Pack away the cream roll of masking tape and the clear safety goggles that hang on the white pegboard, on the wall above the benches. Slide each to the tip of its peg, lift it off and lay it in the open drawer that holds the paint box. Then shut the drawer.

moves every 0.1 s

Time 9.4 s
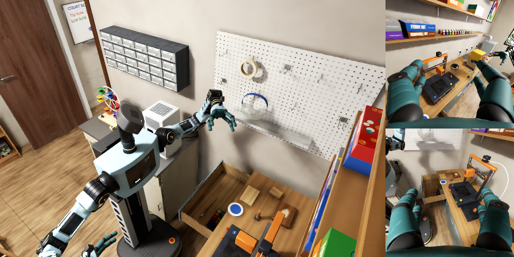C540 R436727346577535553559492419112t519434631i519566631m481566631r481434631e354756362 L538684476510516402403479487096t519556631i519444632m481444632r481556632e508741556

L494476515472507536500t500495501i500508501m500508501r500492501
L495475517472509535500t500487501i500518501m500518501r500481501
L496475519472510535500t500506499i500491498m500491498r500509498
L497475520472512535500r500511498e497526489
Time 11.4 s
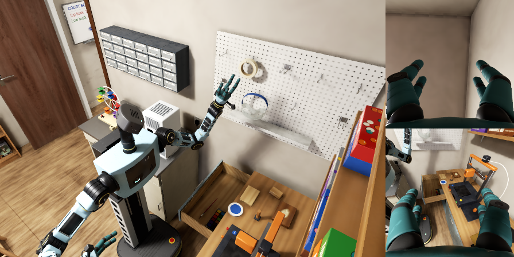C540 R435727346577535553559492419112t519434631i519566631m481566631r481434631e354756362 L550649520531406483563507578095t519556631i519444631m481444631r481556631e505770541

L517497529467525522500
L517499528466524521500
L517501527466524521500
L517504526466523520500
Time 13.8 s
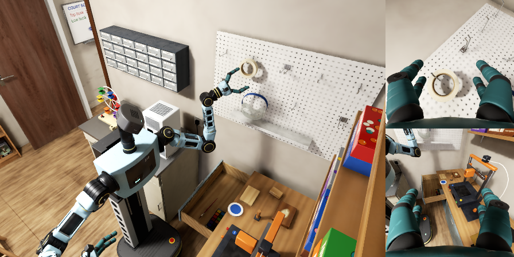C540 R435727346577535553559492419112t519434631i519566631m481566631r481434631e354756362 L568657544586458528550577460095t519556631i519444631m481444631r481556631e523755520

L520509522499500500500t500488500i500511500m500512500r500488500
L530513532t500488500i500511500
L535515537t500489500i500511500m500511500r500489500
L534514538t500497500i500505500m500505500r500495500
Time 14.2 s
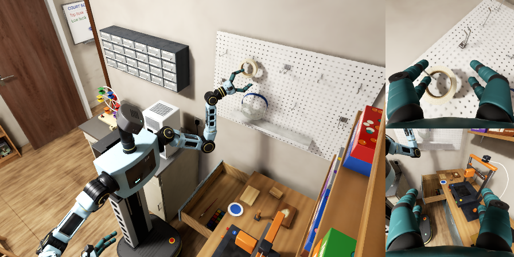C540 R435727346577535553559492419112t519434631i519566631m481566631r481434631e354756362 L577660552586458528550576459072t519543631i519455631m481455631r481545631e522757521

L530510536t500488499i500520499m500519499r500481499
L523506531t500498500i500503500m500503500r500497500
L518503525t500486498i500519497m500519497r500481497
L510501517t500503500i500495500m500495500r500504500
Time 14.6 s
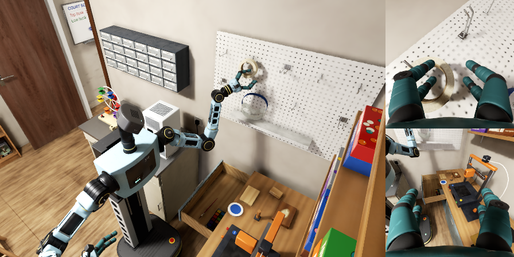C540 R435727346577535553559492419112t519434631i519566631m481566631r481434631e354756362 L586663563586458528550576459053t519536631i519466631m481466631r481534631e522757525

Lm500495500
L500500503
Lr500505500
hold
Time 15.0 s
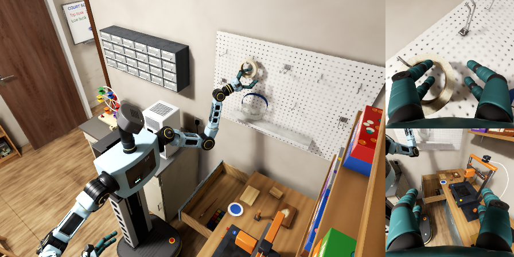C540 R435727346577535553559492419112t519434631i519566631m481566631r481434631e354756362 L587663565586458528550576459061t519539631i519461631m481461631r481538631e522756526

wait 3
L499500500
hold
hold
Lt500488500i500512500m500512500r500488500
Lm500511501r500490501
Lm500516498r500484498
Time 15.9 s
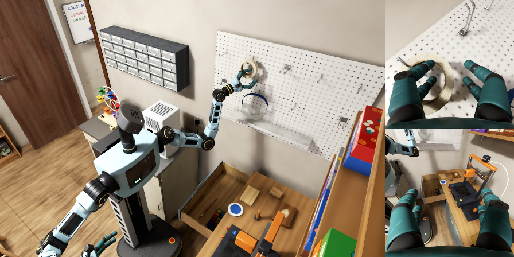C540 R435727346577535553559492419112t519434631i519566631m481566631r481434631e354756362 L588663565586458528550576459047t519531631i519468631m481468631r481532631e522756526

Lm500515497r500485497
Lm500515496r500485496
Lm500515496r500485496
Lm500514495r500486495
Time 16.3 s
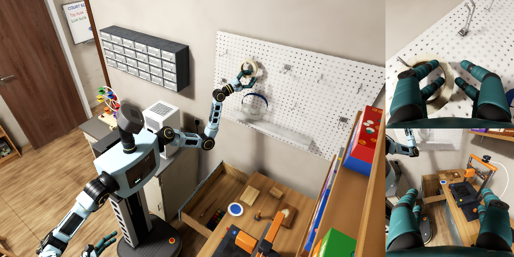C540 R435727346577535553559492419112t519434631i519566631m481566631r481434631e354756362 L588663565586458528550576459038t519527631i519473631m481484628r481516628e522756526

Lm500514494r500486495
Lm500514494r500486494
hold
Lr500487494
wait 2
L496492497
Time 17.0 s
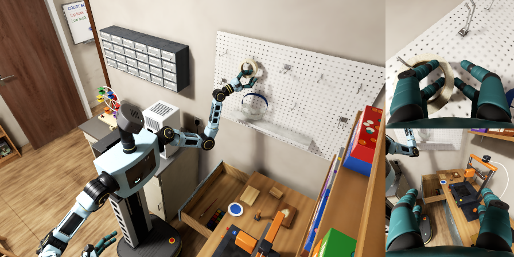C540 R435727346577535553559492419112t519434631i519566631m481566631r481434631e354756362 L587663565586458528550576459038t519527631i519473631m481486628r481513627e522756526

L493485493
L489478489
L486477486
L482483479500501500500e503492500
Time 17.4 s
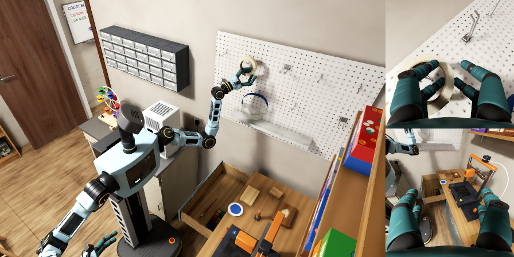C540 R436727346577535553559492419112t519434631i519566631m481566631r481434631e354756362 L585657561586458528550576459038t519527631i519473631m481486628r481513627e523752526

L479492473500501501500
L479506467498500504500
L481520464496499508500
L487536461492497514500
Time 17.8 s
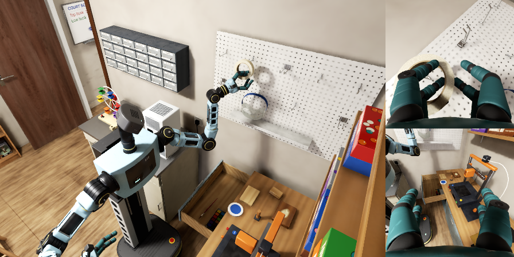C540 R435727346577535553559492419112t519434631i519566631m481566631r481434631e354756362 L578660550588464530546578457038t519527631i519473631m481486628r481513627e523754523

L492548459488496519500
L495558458485494521500
L495563458484492521500e494519472
L495566459484491519500e489524474
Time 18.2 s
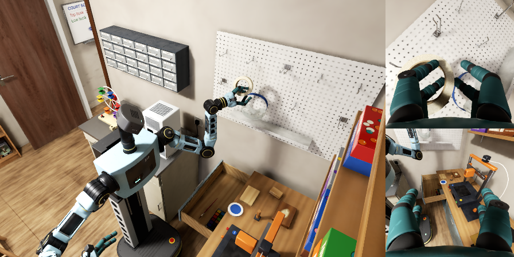C540 R435727346577535553559492419112t519434631i519566631m481566631r481434631e354756362 L577679536591490540532579447038t519527631i519473631m481486628r481513627e522760514

L495567462484490516500e485527475
L495569464485490513500e480532476
L495571466486489511500e474535478
L495573469487490509500e469538482
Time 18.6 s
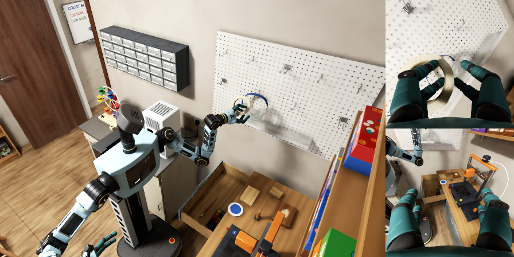C540 R435727346577535553559492419112t519434631i519566631m481566631r481434631e354756362 L575703524586510550528573438038t519527631i519473631m481486628r481513627e516771506

L495574472487490507500e463538486
L495576476488491505500e458539490
L494577479489492504500e454537494
L494577482489494503500e451535497
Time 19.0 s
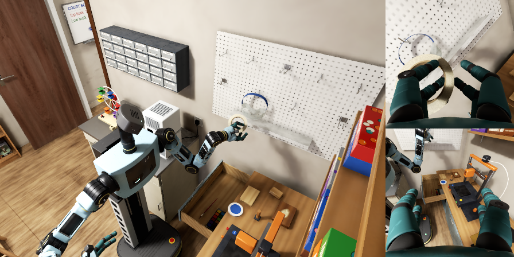C540 R435727346577535553559492419112t519434631i519566631m481566631r481434631e354756362 L573729515580521556531566431038t519527631i519473631m481486628r481513627e502784502

L493577486489495503500e449530500
L493577489489496503500e447526503
L492578492489497503500e447522506
L492579495488498502500e447518508
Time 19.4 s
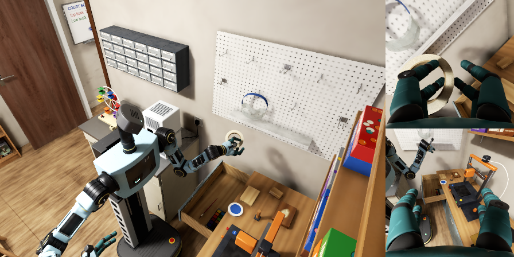C540 R435727346577535553559492419112t519434631i519566631m481566631r481434631e354756362 L571755511577530556533557425038t519527631i519473631m481486628r481513627e484793503

L492579498487499502500e448514509
L491578501486500503500e449510510
L490578503486501503500e451506510
L488578505485501504500e453503511
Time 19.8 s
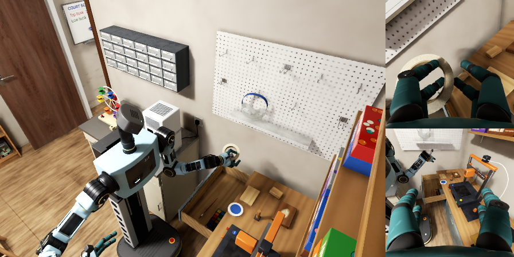C540 R435727346577535553559492419112t519434631i519566631m481566631r481434631e354756362 L568782511576540551532546417038t519527631i519473631m481486628r481513627e467798506

L487577507484502504500e456500511
L485576509482502505500e460498511
L483576510481501506500e463496511
L481575511480500506500e467495510
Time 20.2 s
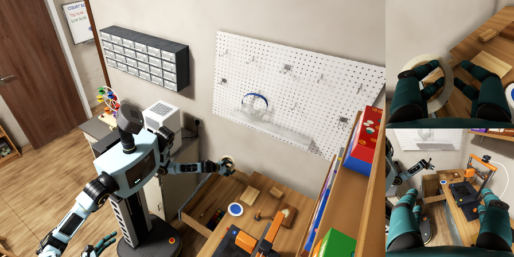C540 R435727346577535553559492419112t519434631i519566631m481566631r481434631e354756362 L563808513574554540529529409038t519527631i519473631m481485628r481513627e452797510

L479573512479500506500e470494510
L477568512480499506500e474494509
L477560511480498506500e478494508
L479550509483497505500e484494507
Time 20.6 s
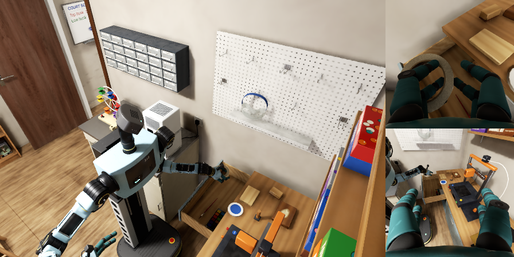C540 R435727346577535553559492419112t519434631i519566631m481566631r481434631e354756362 L556831516570566527529509405038t519527631i519473631m481485628r481512627e443795513

L483540507486497504500
L489525505491498503500
L494512503
hold
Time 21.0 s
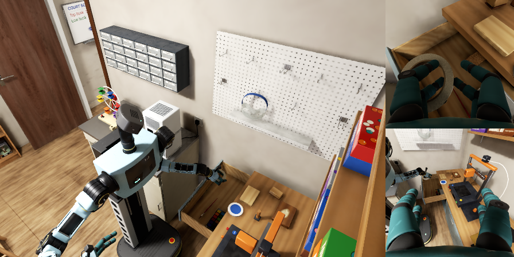C540 R435727346577535553559492419112t519434631i519566631m481566631r481434631e354756362 L552839517567571522531500405038t519527631i519473631m481485628r481512627e440794514

hold
L500500501
hold
L499509500
L497525499
L496544498
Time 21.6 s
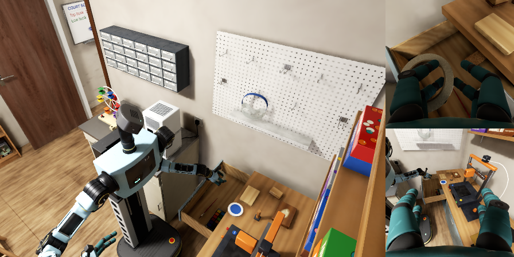C540 R435727346577535553559492419112t519434631i519566631m481566631r481434631e354756362 L552842517567571522531500405038t519527631i519473631m481485628r481512627e440794514

L496558499e507503491
L497564499e513505490
L498565500e518506489
L499560500e521506487
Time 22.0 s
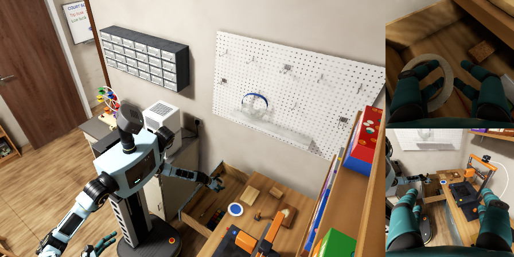C540 R435727346577535553559492419112t519434631i519566631m481566631r481434631e354756362 L551863517567570522531500405038t519527631i519473631m481485628r481512627e443796510

L499552501e522505486
L499542500e521504487
L499533500
L499526500
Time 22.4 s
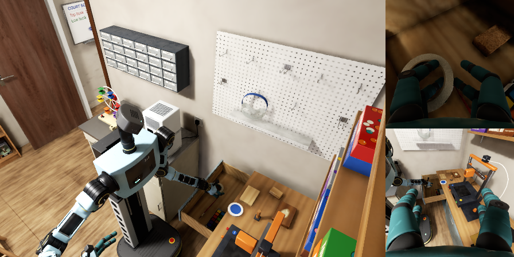C540 R435727346577535553559492419112t519434631i519566631m481566631r481434631e354756362 L551878517568570522531500405038t519527631i519473631m481485628r481512627e451797506

L499522500
L499517500
hold
hold
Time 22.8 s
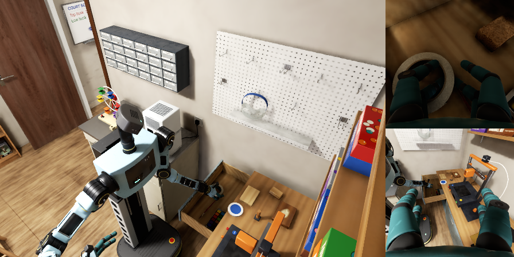C540 R435727346577535553559492419112t519434631i519566631m481566631r481434631e354756362 L551884517568570522531500405038t519527631i519473631m481485628r481512627e455797503

hold
hold
Lt500501500i500499499m500495499r500505499
Li500499500m500493499r500506498
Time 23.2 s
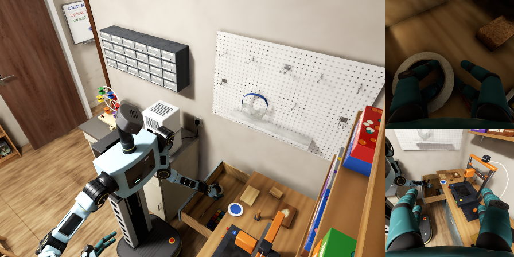C540 R435727346577535553559492419112t519434631i519566631m481566631r481434631e354756362 L551884517567571522531500405038t519527631i519473631m481485628r481513627e455797503

Lm500494498
Lm500493498r500506498
L500500501m500491500r500510500
Lm500488502r500511503
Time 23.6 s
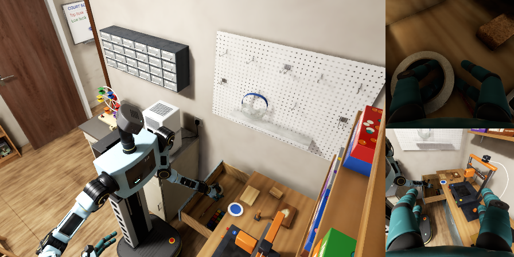C540 R435727346577535553559492419112t519434631i519566631m481566631r481434631e354756362 L551885516567571522531500405040t519528631i519472631m481477626r481520625e455797502

Lm500495503r500506503
Lm500500503r500501503
Lm500506503r500501503
Lr500502502
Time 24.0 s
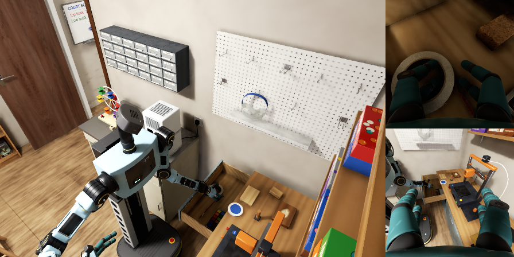C540 R435727346577535553559492419112t519434631i519566631m481566631r481434631e354756362 L551884517567571522531500405040t519528631i519472631m481473629r481526628e455797502

Lm500506502r500502502
Lm500504502
Lm500501502
Lm500497502
L501497501t500512500i500488500m500483500r500512501
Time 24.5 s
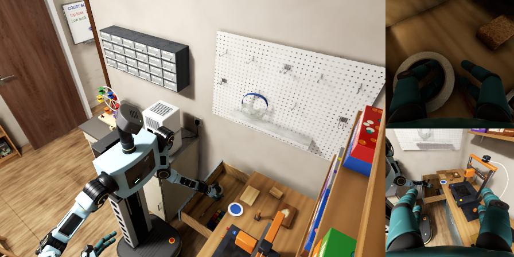C540 R435727346577535553559492419112t519434631i519566631m481566631r481434631e354756362 L551884517567571523531501405040t519528631i519472631m481475631r481528630e455797502

L501486502t500514500i500486500m500477499r500514501
L501474503m500476498
L500462502m500491499
L499453501m500501500e475496518
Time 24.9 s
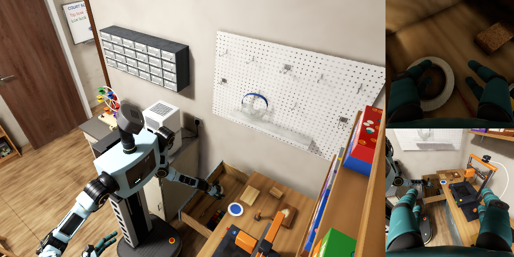C540 R436727346577535553559492419112t519434631i519566631m481566631r481434631e354756362 L551877517567571522531500405066t519541631i519459631m481453630r481541631e450797506

L499445500e475494519
L500436501e477494519
L502429502e480494517
L507427505505503501500e490496517
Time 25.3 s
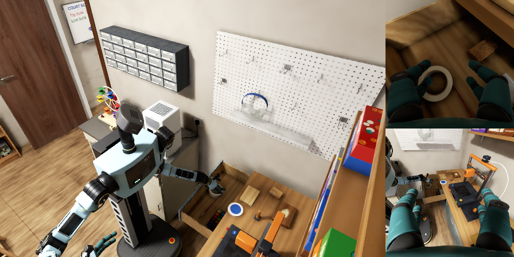C540 R435727346577535553559492419112t519434631i519566631m481566631r481434631e354756362 L551857517567571522531500405067t519542631i519458631m481458631r481542631e442795512

L513432507513507503500e503499518
L519437510522511505500e517502520
L524438513528514507500e528504523
L527435516531515508500e536503526
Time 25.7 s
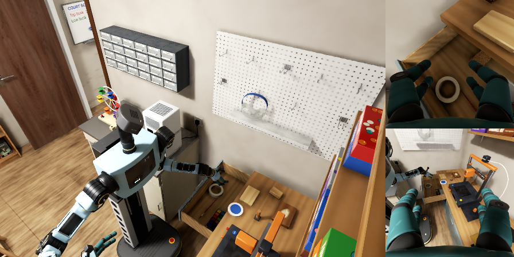C540 R435727346577535553559492419112t519434631i519566631m481566631r481434631e354756362 L556835519566569529520521404067t519542631i519458631m481458631r481542631e445795518

L527432518531516509500e541501528
L525430519532516509500e544498529
L523428519531517509500e545494530
L521426520531517509500e546489532
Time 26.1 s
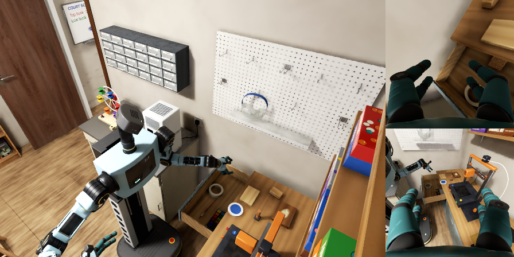C540 R435727346577535553559492419112t519434631i519566631m481566631r481434631e354756362 L565812525566564540498555416067t519542631i519458631m481458631r481542631e459795528

L519424521530517510500e546484533
L517424522530518510500e545479534
L515424523530518510500e543475535
L513423524530519510500e539471536
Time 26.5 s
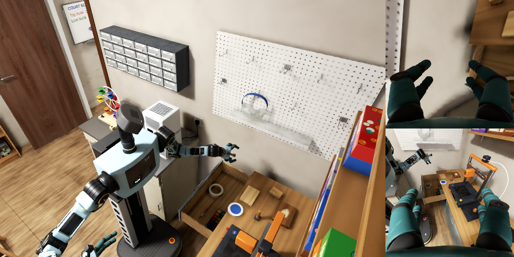C540 R435727346577535553559492419112t519434631i519566631m481566631r481434631e354756362 L571786532568556547475578443067t519542631i519458631m481458631r481542631e474789540

L511423525529519509500e534467535
L508423526529519509500e528465534
L505424526529520508500e521464531
L501425527530520507500
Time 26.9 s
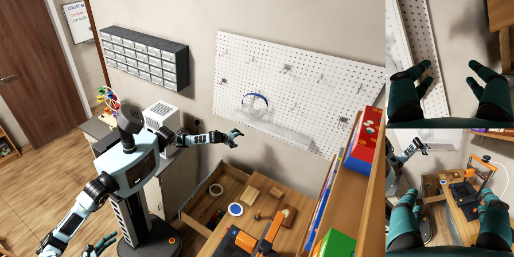C540 R435727346577535553559492419112t519434631i519566631m481566631r481434631e354756362 L574760541573548549456588480067t519542631i519458631m481458631r481542631e484777551

L498427527530520506500
L494432527529519505500
L492440526527517503500
L490449524524514501500
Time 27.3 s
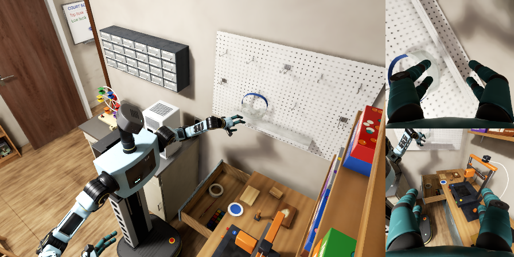C540 R435727346577535553559492419112t519434631i519566631m481566631r481434631e354756362 L574737549581538545450584520067t519542631i519458631m481458631r481542631e486769558

L490457522521511499500
L491468517515508499500
L494482511
hold
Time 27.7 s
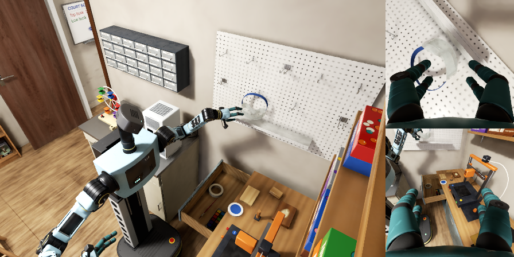C540 R435727346577535553559492419112t519434631i519566631m481566631r481434631e354756362 L571724555586529542454578541067t519542631i519458631m481458631r481542631e484768560

hold
hold
hold
hold
L509499509500498501500e503493504
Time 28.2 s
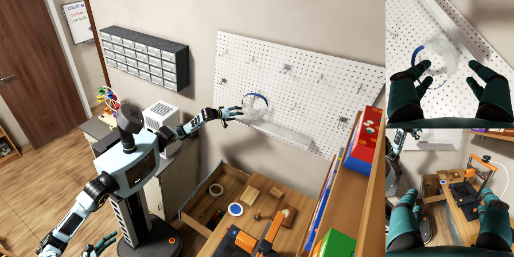C540 R435727346577535553559492419112t519434631i519566631m481566631r481434631e354756362 L571724555586528542454578542067t519542631i519458631m481458631r481542631e484768560

L518499518500497502500e507488505
L525499524500496503500
L525501524500496503500
L523502522
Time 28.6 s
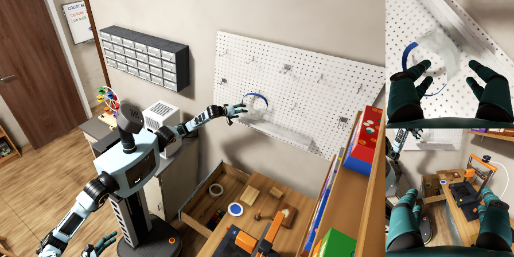C540 R435727346577535553559492419112t519434631i519566631m481566631r481434631e354756362 L579724563583532546449577539067t519542631i519458631m481458631r481542631e487764562

L521502521
L518502519
L516503517
L511502511
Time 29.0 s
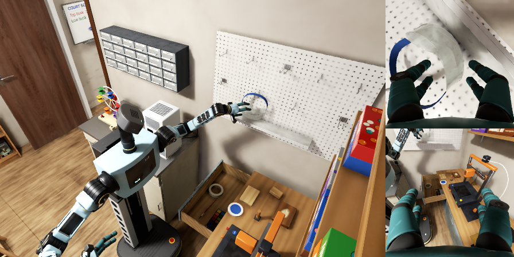C540 R435727346577535553559492419112t519434631i519566631m481566631r481434631e354756362 L585725569583532546449576539067t519542631i519458631m481458631r481542631e489762562

hold
hold
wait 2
Lt500482500i500514500m500514500r500486500
Lt500484502i500509502m500509502r500491502
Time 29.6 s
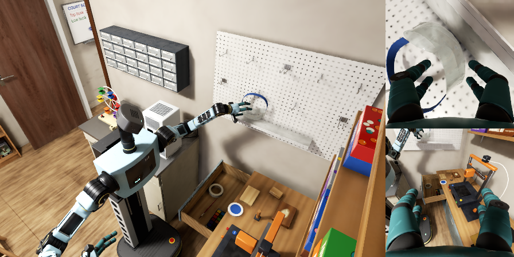C540 R435727346577535553559492419112t519434631i519566631m481566631r481434631e354756362 L586725570583532546449577539063t519539631i519460631m481460631r481540631e489762562

Lt500482501i500515500m500514500r500486500
Lt500483500i500514499m500513499r500487499
Lt500481497i500515497m500514498r500486498
Lt500480496i500516497m500513498r500487498
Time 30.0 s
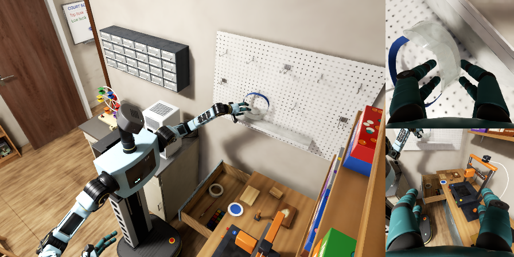C540 R435727346577535553559492419112t519434631i519566631m481566631r481434631e354756362 L586726570583532546449577539039t519523633i519468632m481474631r481525631e489762562

Lt500481495m500513498r500488498
Li500518497m500514497r500488498
Lr500487497
Lt500484495i500520496m500515496
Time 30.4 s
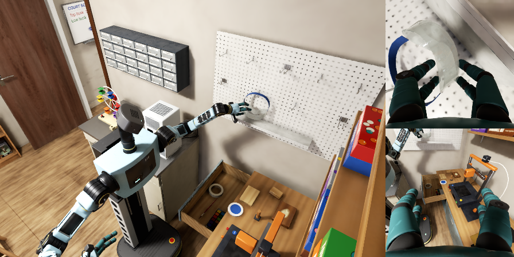C540 R435727346577535553559492419112t519434631i519566631m481566631r481434631e354756362 L586726570583532546449576539039t519521633i519466633m481473632r481521631e489762562

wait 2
L494498494
L489497488
L485494482
L485489481
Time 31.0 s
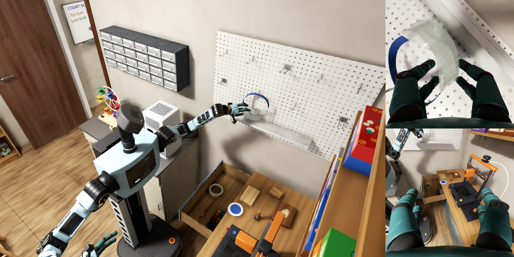C540 R436727346577535553559492419112t519434631i519566631m481566631r481434631e354756362 L584725566583532546449576539039t519521633i519466633m481473632r481521631e489762562

L486483483
L487479485
L485482482e506488504
L481488476
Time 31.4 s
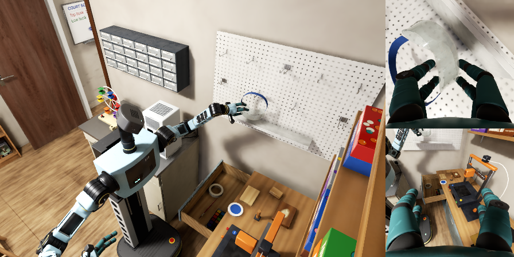C540 R436727346577535553559492419112t519434631i519566631m481566631r481434631e354756362 L580719560583532546449576539039t519521633i519466633m481473632r481521631e491759562

L476496469
L475503464499501500500
L483518462495503501500
L493535461489506503500
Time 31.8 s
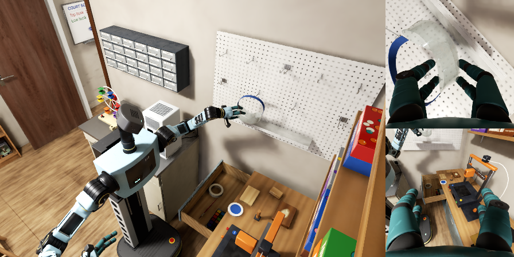C540 R435727346577535553559492419112t519434631i519566631m481566631r481434631e354756362 L572720549583532545449577539039t519521633i519466633m481473632r481521631e492758562

L504552464483507505500e491519494
L510562467478508506500e487524492
L511568469474506506500
L509570470472505505500
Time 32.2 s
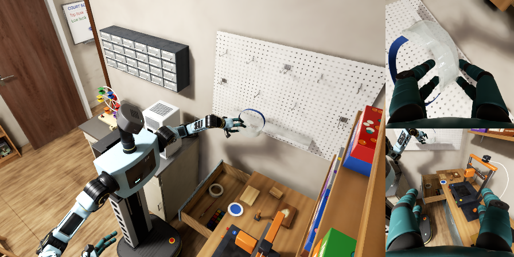C540 R435727346577535553559492419112t519434631i519566631m481566631r481434631e354756362 L575739537584545530448581525039t519521633i519466633m481473632r481521631e488765560

L504571470470502505500
L500571471468499505500
L496571471467495505500e470537474
L493571473467492505500e467535472
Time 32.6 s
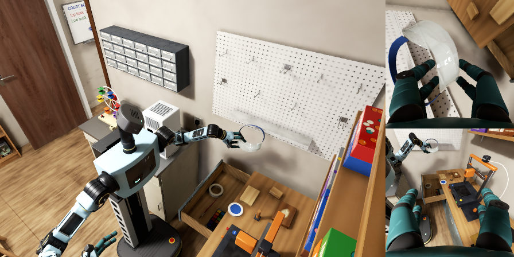C540 R435727346577535553559492419112t519434631i519566631m481566631r481434631e354756362 L576763526581557513443582496039t519521633i519466633m481473632r481521631e480778552

L491569475467489505500
L490567477468487505500
L491564479469485506500
L492562482470483506500
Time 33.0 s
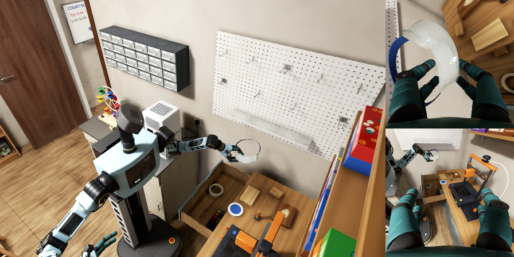C540 R435727346577535553559492419112t519434631i519566631m481566631r481434631e354756362 L573786518577564502443570458039t519521633i519466633m481473632r481521631e469789541

L494560487471481507500
L497557492473479506500
L500554499475477506500e486512464
L503553504476475506500e492510466
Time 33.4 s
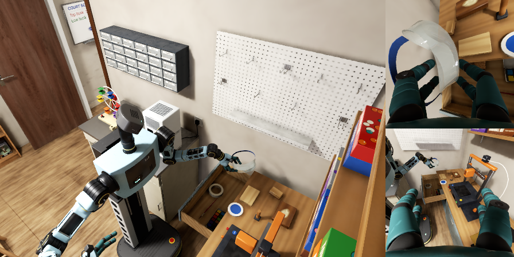C540 R435727346577535553559492419112t519434631i519566631m481566631r481434631e354756362 L572806514572569498452547426039t519521633i519466633m481473632r481521631e462795527

L504551508477474506500
L505548510478474506500
L504544510481475505500
L504540510483477505500
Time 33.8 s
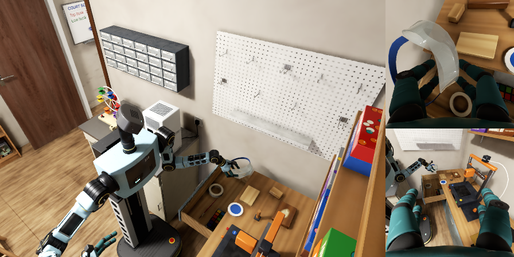C540 R435727346577535553559492419112t519434631i519566631m481566631r481434631e354756362 L574823517568574500476522406039t519521633i519465633m481473632r481521631e462797516

L503535508486480504500
L503529508489484503500
L501519506493490501500
hold
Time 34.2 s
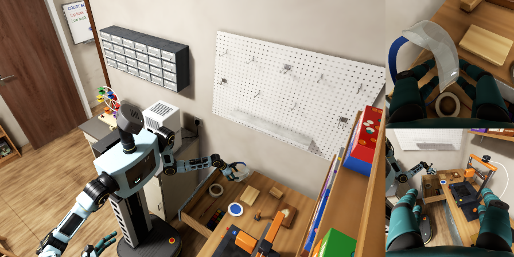C540 R435727346577535553559492419112t519434631i519566631m481566631r481434631e354756362 L575834519565576502495507400039t519521633i519465633m481473632r481521631e464798510

L500502502
hold
L500499501
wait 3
L500499502
